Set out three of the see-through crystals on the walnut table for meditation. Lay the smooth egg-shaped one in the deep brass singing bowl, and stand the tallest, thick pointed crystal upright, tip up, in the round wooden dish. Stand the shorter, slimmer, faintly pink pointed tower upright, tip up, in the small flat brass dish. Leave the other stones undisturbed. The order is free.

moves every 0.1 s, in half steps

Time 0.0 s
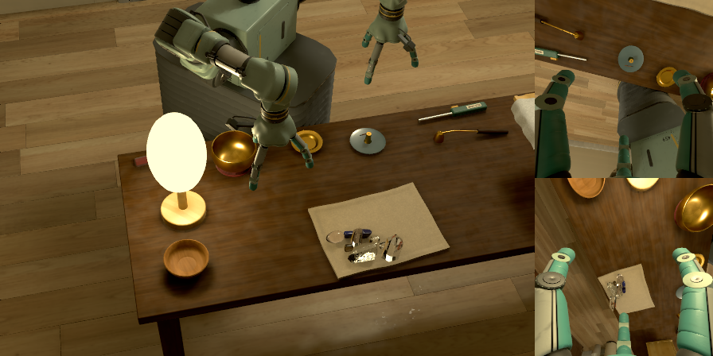C550 R507820531500600500553500585142t500418647i571541647m429541647e454766578 L577822621500600500448500415142t500582647i571459647m429459647e581779689

R500496504 L500498504
L500496504
R500490504e506494497 L500490504e500494496
R500482502e504486496 L500482502e500486496
R498470502e504476496 L500472502e500476496
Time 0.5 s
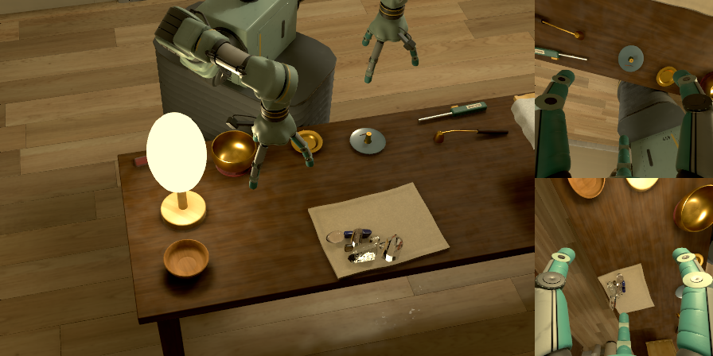C550 R507818531500600500553500585142t500418647i571541647m429541647e454765578 L577820621500600500448500415142t500582647i571459647m429459647e581778689

R498462502e504466496 L498462502e500468496
R498452504e504458496 L498454504e500458496
R500444504e506450497 L498444504e498450496
R500434504e508444499 L500436504e496442496
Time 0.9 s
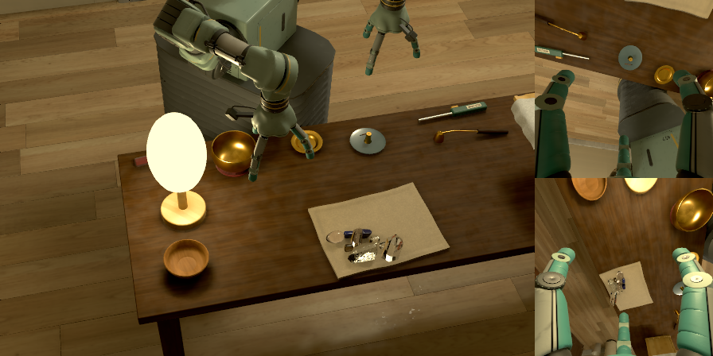C550 R507811531500600500553500585142t500418647i571541647m429541647e454759578 L577813621500600500448500415142t500582647i571459647m429459647e581771689

R500426502e512440501 L500428502e493438495
R500430502e510440499 L500432502e494440495
R500434502e508442499 L500434502e496442496
R500440504e506444497 L500440504e498444496
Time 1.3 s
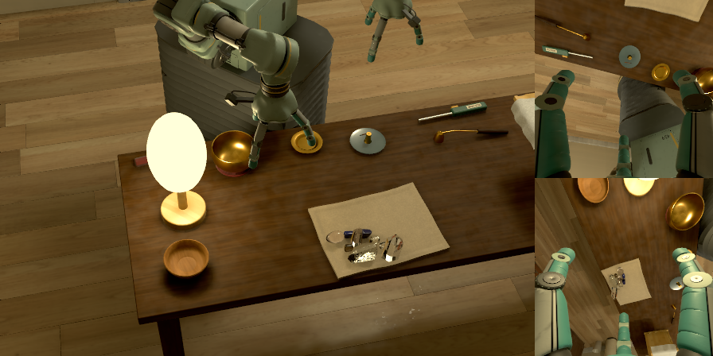C550 R507800531500600500553500585142t500418647i571541647m429541647e455749578 L577802621500600500448500415142t500582647i571459647m429459647e580761689

R500440504e504444496 L500440504e498444496
R500440504e504444496 L498440504e500444496
R500438504e504444496 L498440504e500444496
R498440504e504444496 L500442504e500446496
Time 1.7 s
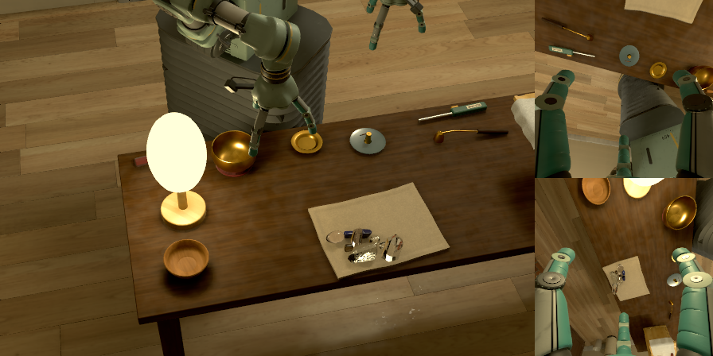C550 R507791531500600500553500585142t500418647i571541647m429541647e455740578 L577793621500600500448500415142t500582647i571459647m429459647e580752689

R498440502e506446497 L500442504e500446496
R500442502e506446497 L500442504e500446496
R500438502e506444497 L500440502e498446496
R500440504e506444497 L500440502e500446496
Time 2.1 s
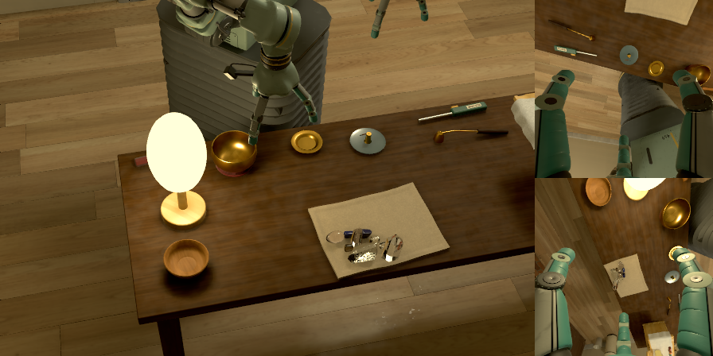C550 R507782531500600500553500585142t500418647i571541647m429541647e455731578 L577784621500600500448500415142t500582647i571459647m429459647e580743689

R500438504e506444497 L500440504e498444496
R500440504e504446496 L498442504e500446496
R500442504e504446496 L498444504e500446496
R500440504e506446497 L498442504e500446496
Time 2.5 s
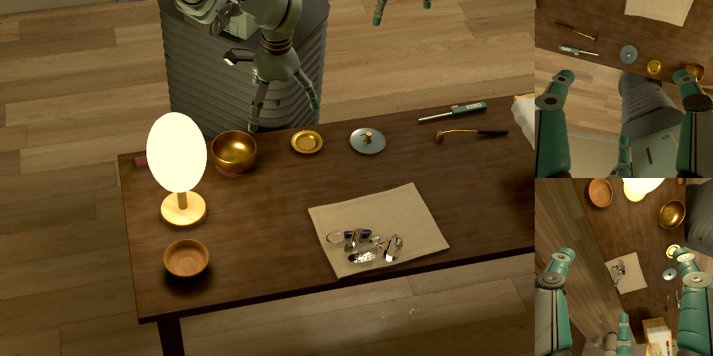C550 R507773531500600500553500585142t500418647i571541647m429541647e455722578 L577775621500600500448500415142t500582647i571459647m429459647e580734689

R498442504e506446497 L500442504e500446496
R498440504e506446497 L500440504e498446496
R498442504e506446497 L500442504e498446496
R500440504e506446497 L500442504e499446494
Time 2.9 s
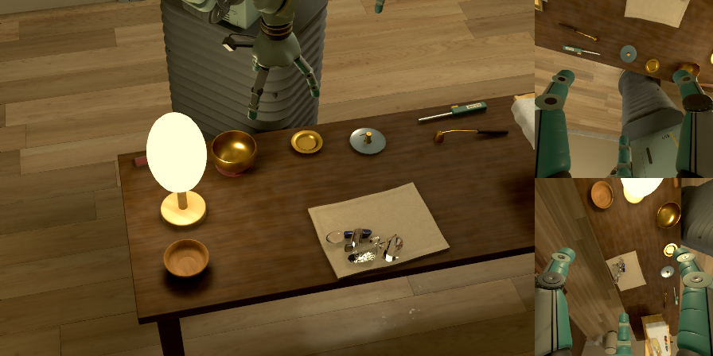C550 R507764531500600500553500585142t500418647i571541647m429541647e455713578 L577766621500600500448500415142t500582647i571459647m429459647e580725689

R500442504e507446495 L500444504e501448494
R500442504e507446495 L500444504e501448494
R500444504e507446495 L498444504e501448494
R500440504e506446497 L498440504e499446494
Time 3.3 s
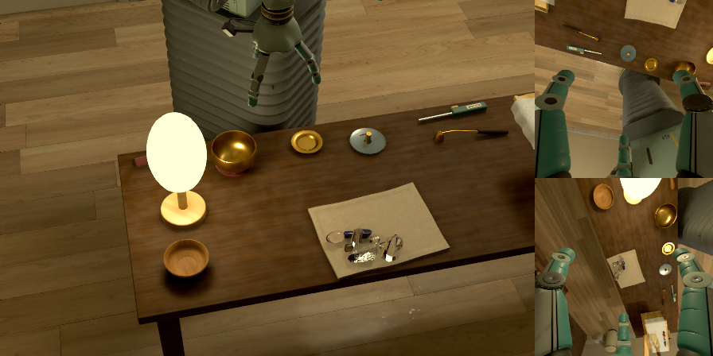C550 R507755531500600500553500585142t500418647i571541647m429541647e455704578 L577757621500600500448500415142t500582647i571459647m429459647e580716689

R500440504e506446497 L498440504e499446494
R500440504e506446497 L500440504e499446494
R498442504e506446497 L500442504e499446494
R498442504e506446497 L500442504e499446494
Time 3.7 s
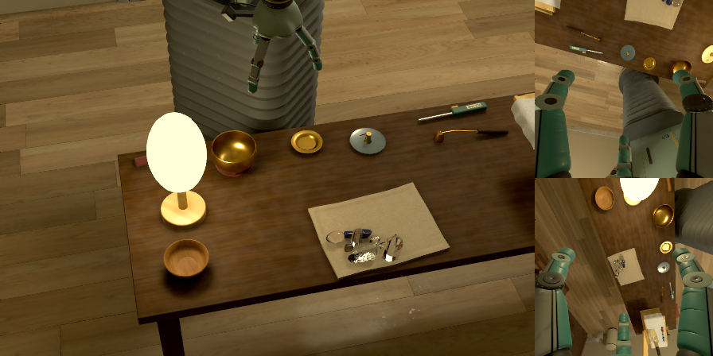C550 R507746531500600500553500585142t500418647i571541647m429541647e455695578 L577748621500600500448500415142t500582647i571459647m429459647e580707689

R500442504e507446495 L500444504e501446494
R500440504e507446495 L500442504e501446494
R500444504e507446495 L500444504e503448494
R500450504e505448493 L500450504e504450496
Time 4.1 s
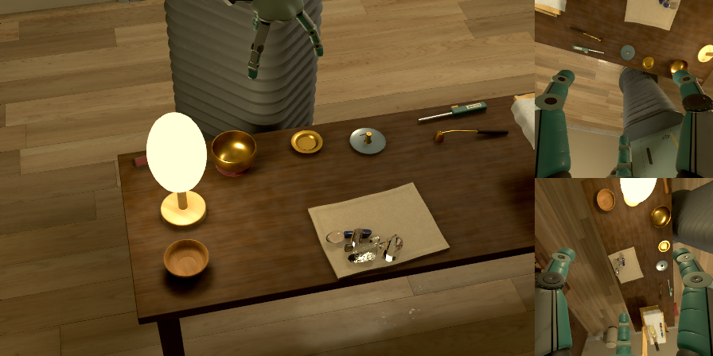C550 R507737531500600500553500585142t500418647i571541647m429541647e454686578 L577739621500600500448500415142t500582647i571459647m429459647e580698689

R500458504e503454492 L498458504e506456497
R500466504e503466492 L498468504e504468496
R498476504e505478494 L498478504e503480494
hold
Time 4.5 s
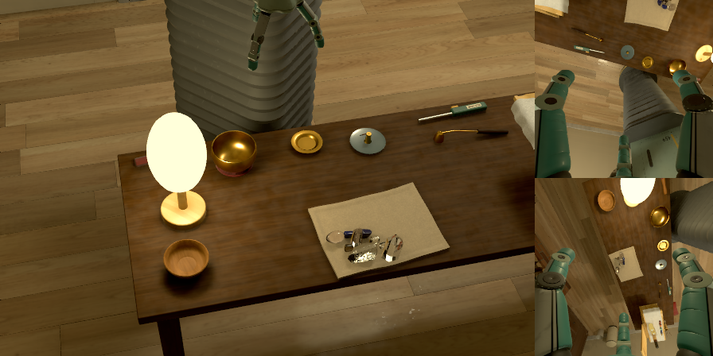C550 R507733531500600500553500585142t500418647i571541647m429541647e454679578 L577734620500600500448500415142t500582647i571459647m429459647e581692689

L500492504
hold
hold
R500494504
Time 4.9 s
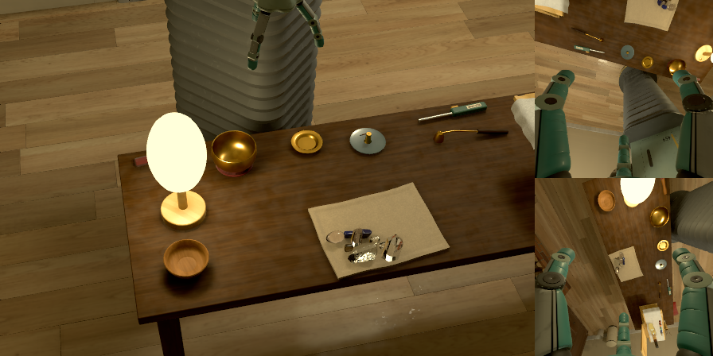C550 R507732531500600500553500585142t500418647i571541647m429541647e454679578 L577734620500600500448500415142t500582647i571459647m429459647e581691689

hold
hold
R496496502
R484500496498502500500
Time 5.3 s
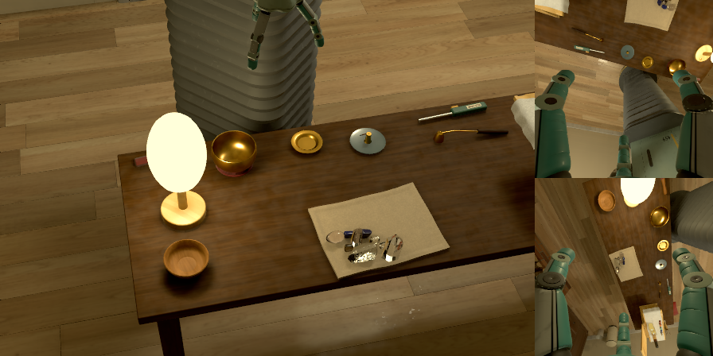C550 R507732531500600500553500585142t500418647i571541647m429541647e454678578 L577734620500600500448500415142t500582647i571459647m429459647e581691689

R467504486496506500500
R442510475496510498500e457522485
R420520465494514497500e438534479
R401534454494516495500e421546473
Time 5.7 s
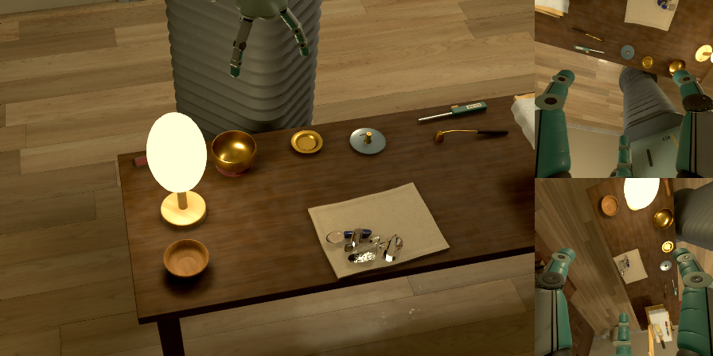C550 R498735526501600498557501582142t500418647i571541647m429541647e447681576 L577734621500600500448500415142t500582647i571459647m429459647e581691689

R387550449494518495500e409560469
R380568444493520495500e401574466
R383588446492520497500e397592464
R395608450493516495500e402610460
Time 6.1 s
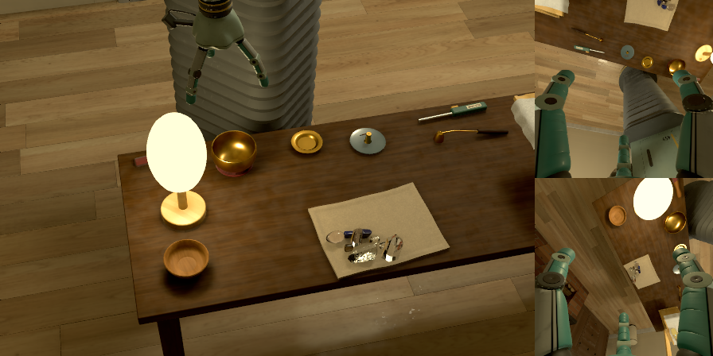C550 R479746516504600494566502575142t500418647i571541647m429541647e431692572 L577734620500600500448500415142t500582647i571459647m429459647e581691689

R415624454494512495500e413626456
R441638457493508493500e427640453
R474644463493504493500e447648450
R510644469489498493500e468656448
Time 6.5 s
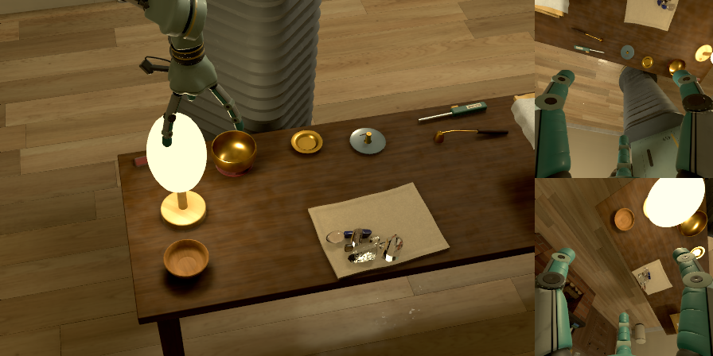C550 R470769508508599491569501572142t500418647i571541647m429541647e417713565 L577734620500600500448500415142t500582647i571459647m429459647e581691689

R545636475487492490500e492654447
R576620483485488490500e514650447
R604602488481486488500e534638450
R622580494479484488500
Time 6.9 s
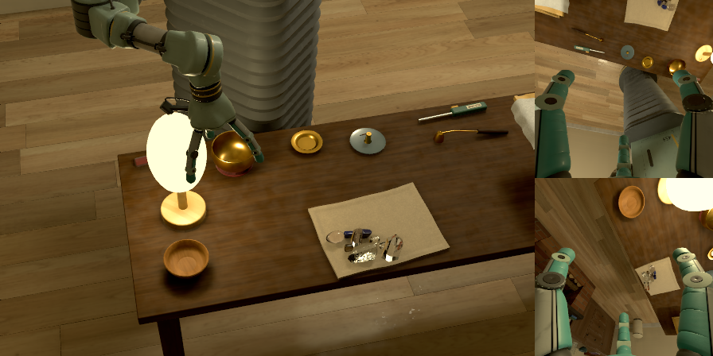C550 R482788504514598483565504576142t500418647i571541647m429541647e416736557 L577734620500600500448500415142t500582647i571459647m429459647e581691690

R631560501478482485500e559614457
R630538507480482486500e565598461
R624520510480484486500e566576467
R609508513482486486500
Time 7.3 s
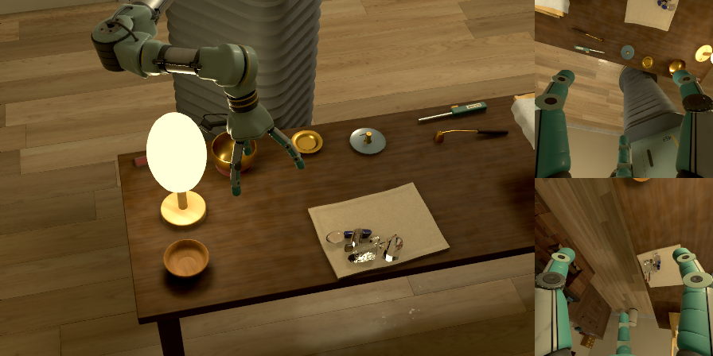C550 R503795505523594475558508581142t500418647i571541647m429541647e426752551 L577734620500600500448500415142t500582647i571459647m429459647e581691690

R589500512485488488500
R563496511489492491500
R537494508493494495500
hold
